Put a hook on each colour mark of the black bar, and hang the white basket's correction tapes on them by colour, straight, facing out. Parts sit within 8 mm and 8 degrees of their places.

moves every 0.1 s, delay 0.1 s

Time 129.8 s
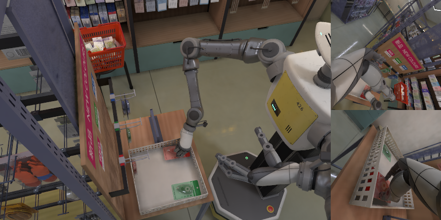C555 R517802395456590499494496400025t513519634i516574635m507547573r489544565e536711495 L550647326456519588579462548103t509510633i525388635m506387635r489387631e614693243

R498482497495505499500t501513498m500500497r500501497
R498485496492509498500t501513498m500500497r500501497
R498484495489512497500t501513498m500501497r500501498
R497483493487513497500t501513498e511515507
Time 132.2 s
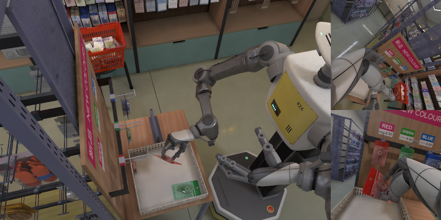C555 R504758367451572451416447505026t513519634i516574635m507549567r489547560e557754476 L550647325456519588579462548103t509510633i525388635m506387635r489387631e614693243

R497484493487514497500t500513498
R497485494487514497500t500513498
R498485494487514496500t500513498
R498485494487514496500t500513498e506509468
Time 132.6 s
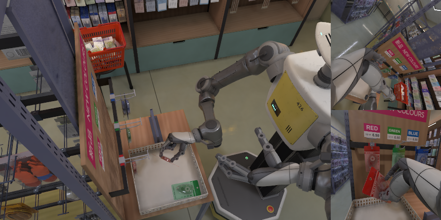C555 R502752364445565447417455532026t513519634i516574635m507549567r489547560e561761463 L550647325456519588579462548103t509510633i525388635m506387635r489387631e614693243

R498485493487514497500t500513498
R497485493487513497500t500513498
R497485494487513496500t500513498
R498486494487514496500t500513498
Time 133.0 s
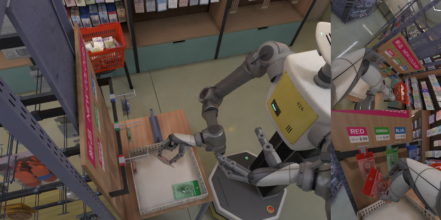C555 R500745361438558447423468556026t513519634i516574635m507549567r489547560e564764448 L550647325456519588579462548103t509510633i525388635m506387635r489387631e614693243

R498486493487514496500t499513498e505501463
R498486493487514496500t499513498e503498464
R497486493487514497500t499513498
R497486493487514497500t499513498
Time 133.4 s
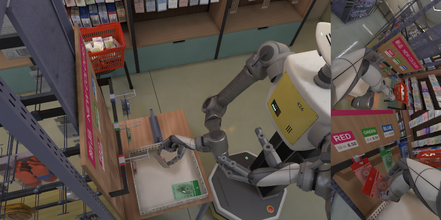C555 R499739357430552450436486575026t513519634i516574635m507549567r489547560e566764433 L550647325456519588579462548103t509510633i525388635m506387635r489387631e614693243

R497487494487514496500t499513498
R497488494487514496500t499513498e494487472
R496488494487513496500t499513498e483481479
R495490495488512496500t499513498e483482482
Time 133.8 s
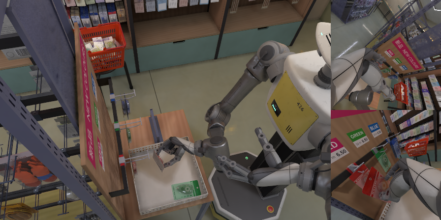C555 R496734354423546456453505588026t513519634i516574635m507549567r489547560e564759421 L550647325456518588579462548103t509510633i525388635m506387635r489387631e614693243

R495493497490511497500t499513498e487485484
R497495498493508498500t499513498e491488489
R498496499495505498500t499513498e494491493
R500497501497503499500t499513498e496495496
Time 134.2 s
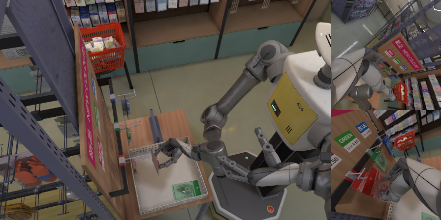C555 R494731352419544461466519592026t513519634i516574635m507549567r489547560e560754416 L550647325456519588579462548103t509510633i525388635m506387635r489387631e614693243

Rt499513498
Rt499513498
Rt499513498
Rt499513498
Rt499513498
Rt499513498
R500499502t499513498
Rt499513498
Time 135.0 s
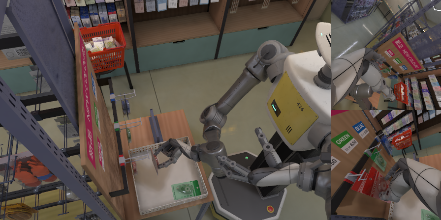C555 R494731353419544462468521592026t513519634i516574635m507549567r489547560e560754416 L550647325456518588579462548103t509510633i525388635m506387635r489387631e613693243

R501499502t499513498
Rt498513498
Rt498513498
R498499502t498513498
R493499502499500500500t498513498e493495502
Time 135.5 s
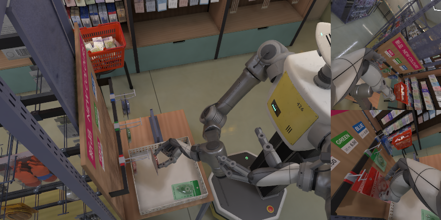C555 R493731353419544462468521592026t513519634i516574635m507549567r489547560e560754416 L550647325456518588579462548103t509510633i525388635m506387635r489387631e613693243

R489500501t498513498e489492504
R489500500t498513498e488492504
R491501500t498513498e491494502
R493501500t498513498e495496500
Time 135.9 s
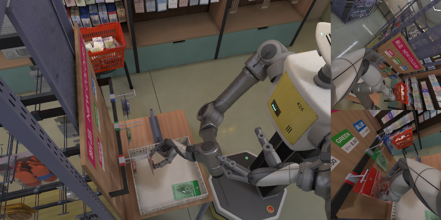C555 R489732352419543461468522592026t513519634i516574635m507549567r489547560e555751418 L550647325456519588579462548103t509510633i525388635m506387635r489387631e613693243

R495501500t498513498e498497499
R496502501t498513498e499498499
R497502501t498513498e499499499
Rt498513498e499499499
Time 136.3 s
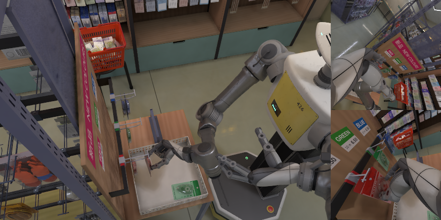C555 R486733352419543461468522592026t513519634i516574635m507549567r489547560e555750418 L550647325456518588579462548103t509510633i525388635m506387635r489387631e614693243

Rt498513498
Rt498513498
Rt498513498
R498500501t498513498
R493502499499501500500t498513498
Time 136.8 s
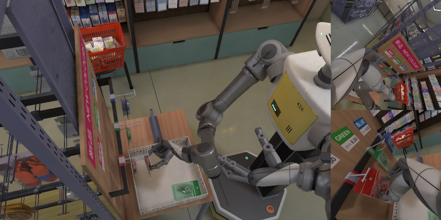C555 R486733352419543461468522592026t513519634i516574635m507549567r489547560e555750418 L550647325456518588579462548103t509510633i525388635m506387635r489387631e614693243

R489503498499503502500t498513498
R487502497500506504500t498513498e493490493
R487501496501507505500t498513498e489486493
R489500497500506505500t498513498e490487495
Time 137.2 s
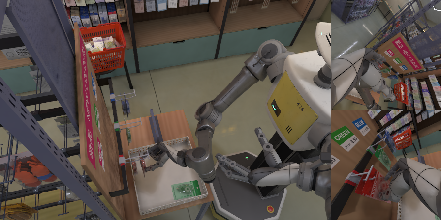C555 R480734350414539468474520594026t513519634i516574635m507549567r489547560e552747415 L550647325456519588579462548103t509510633i525388635m506387635r489387631e614693243

R493500500500504503500t498513498e493492497
R497502501t497513498e497496498
R500502501t497513498
Rt497513498
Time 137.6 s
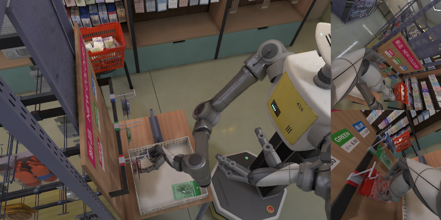C555 R477735350412537471477519595026t513519634i516574635m507549567r489547560e551745415 L550647325456519588579462548103t509510633i525388635m506387635r489387631e613693243

R501500502t497513498
Rt497513498
Rt497513498
Rt499506499i501494499
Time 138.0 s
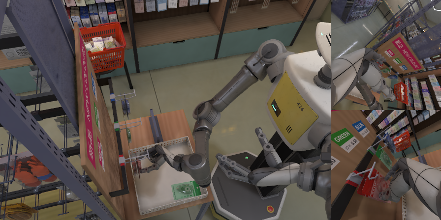C555 R477735350412537471477520595026t513519634i516574635m507549567r489547560e551745415 L550647325456518588579462548103t509510633i525388635m506387635r489387631e614693243

Rt500501500i499500500
Rt500499500i500501500
Ri500501500
Rt500499500i500501500
R501499501t500499500i500501500
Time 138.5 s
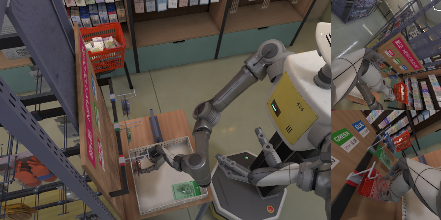C555 R477735350412537471477519595029t513517634i516576635m507549567r489547560e551745415 L550647325456518588579462548103t509510633i525388635m506387635r489387631e613693243

Rt499495500i500505500m500500501
Rt499493500i500511500m500499506r500498505
Rt499495500
Rt500499500m500500506r500499506
